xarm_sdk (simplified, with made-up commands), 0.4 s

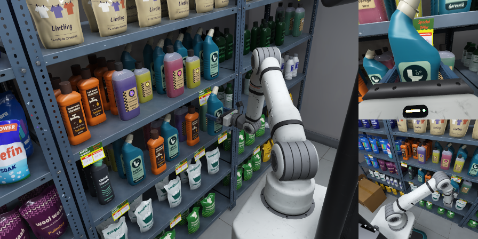R 564 -413 229, 99 -14 0, -14 -99 -1, 98. Base. Camera -80 721 921, 54 -69 -49, -81 -58 -6
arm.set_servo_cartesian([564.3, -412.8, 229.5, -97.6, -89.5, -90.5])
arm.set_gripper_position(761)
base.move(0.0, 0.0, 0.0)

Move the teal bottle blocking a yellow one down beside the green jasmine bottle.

arm.set_servo_cartesian([561.0, -489.4, 162.1, -90.1, -89.5, -98.2])
arm.set_gripper_position(685)
base.move(0.1, 0.0, 0.0)
